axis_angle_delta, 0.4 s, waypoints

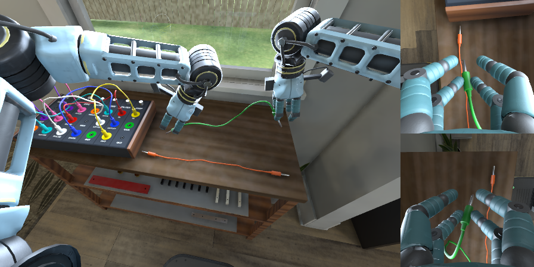R 539 -164 213, 5 -26 -97, -100 -1 -5, 23, tips 19 -20 131, 19 19 131, -19 12 133, -19 -13 134. L 468 163 180, 8 45 -89, 100 -8 5, 24, tips 18 20 131, 19 -20 131, -19 -12 134, -19 12 134. Base. Camera 132 13 537, 66 12 -75, 18 -98 0

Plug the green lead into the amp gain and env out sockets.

right position: -2.4 13.6 6.9; rotation: 0.83 -0.40 -0.38 19.9; index: 0.0 0.0 0.0; middle: 0.0 -2.0 -1.0; ring: 0.0 1.8 -0.7
left position: -2.8 5.3 8.8; rotation: -0.76 -0.25 0.60 35.7; gripper: 2.5; thumb: 0.0 0.1 0.0; index: 0.0 0.0 0.0; middle: 0.0 1.6 -0.7; ring: 0.0 -1.5 -0.6
base: 0.0 0.0 0.0
